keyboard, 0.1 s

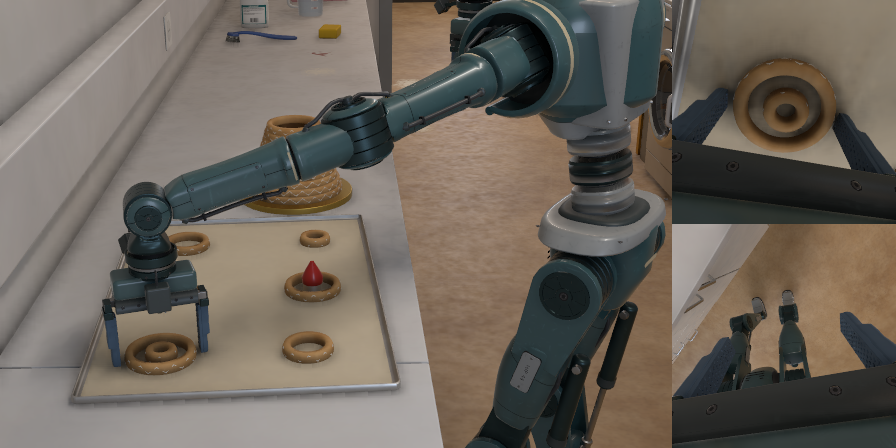R 266 468 1969, 0 100 0, 57 0 82, 110. L -255 671 1226, 0 100 0, 95 0 31, 110. Base. Camera 689, -1 37 93, 100 1 0

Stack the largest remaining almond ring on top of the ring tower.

L> x18
